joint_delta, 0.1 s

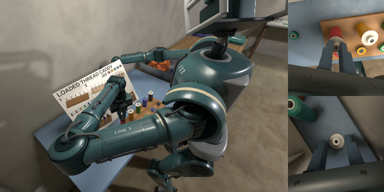R joints 71 18 -78 49 87 -60 -33, 649 -92 32, 23 39 -89, 85 -53 -1, 34. L joints 85 46 -92 125 85 -88 47, 355 150 115, 0 0 -100, -52 -85 0, 13. Torso joints 401. Base. Camera 58 502 656, 33 -67 -67, -90 -44 0

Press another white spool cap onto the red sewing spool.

R497500500501498503500500 L490499494497488506499487 B500500500
